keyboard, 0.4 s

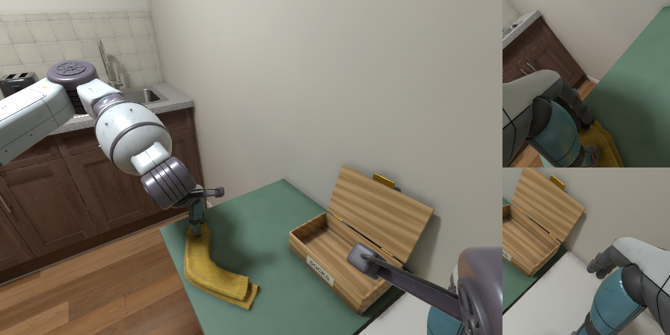R 219 346 146, 0 100 0, 75 0 66, 119, tips 21 -14 152, 30 130 154, 6 130 155. L -171 509 540, 0 100 -1, 14 -1 -99, 38, tips 21 -28 153, 30 -86 155, 6 -87 154. Camera 1352, -2 51 86, 100 3 0

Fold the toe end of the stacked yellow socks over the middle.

L> f5 x11 thumb 0 -3 0 index 0 6 0 middle 0 6 0
